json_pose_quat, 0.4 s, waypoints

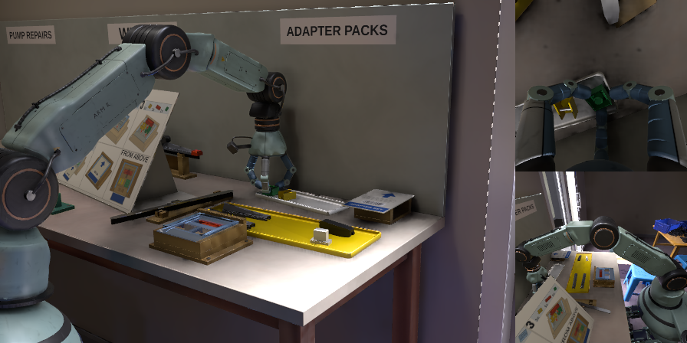R 612 78 14, -1 -1 -100, 79 61 -1, 32, tips 0 -24 133, 19 11 132, -22 13 133. Base. Camera -377 -942 414, 66 71 -24, 73 -69 -3
{"arm": {"position": [0.612, 0.078, 0.014], "rotation": [0.002, -0.440, -0.898, 0.005], "gripper": 0.032, "thumb": [0.000, -0.024, 0.133], "index": [0.019, 0.011, 0.132], "middle": [-0.022, 0.013, 0.133]}, "base": [0.000, 0.000, 0.000]}

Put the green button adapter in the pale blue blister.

{"arm": {"position": [0.612, 0.078, 0.013], "gripper": 0.013, "thumb": [0.000, -0.021, 0.131], "index": [0.015, 0.009, 0.130], "middle": [-0.018, 0.010, 0.130]}}
